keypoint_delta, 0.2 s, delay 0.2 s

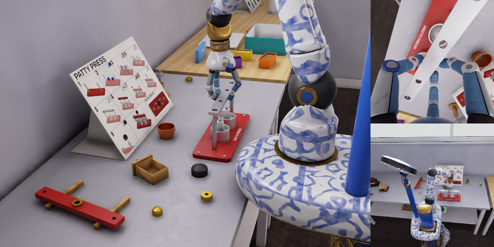R 100 524 1243, 4 100 -5, -95 5 31, 29, tips 0 -27 147, 15 14 144, -15 13 143. Base. Camera 669, -1 45 89, 100 3 0

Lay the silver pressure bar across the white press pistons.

R500507499486501505515499496t500515494i495493497m506492496 B500500500
